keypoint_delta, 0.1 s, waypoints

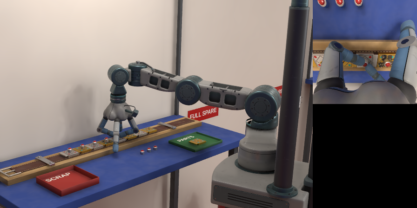R -134 682 1899, 0 100 0, -100 0 0, 8, tips 0 -13 125, 116 0 144, 0 14 125, -117 0 144. Base. Camera 703, 1 27 96, 100 -2 0

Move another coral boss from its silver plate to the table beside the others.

R500498501492499498508499498t500510491i495500503m500483483r505500503 B500500500
